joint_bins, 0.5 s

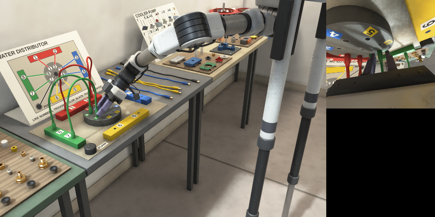R joints -86 97 122 100 -40 -63 -110, 653 478 56, 23 67 -71, -95 32 -1, 27. Torso joints 681. Base. Camera -303 1047 641, 64 -61 -47, -70 -72 -2

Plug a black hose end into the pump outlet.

127 139 124 148 119 117 123 61 129 128 128 128
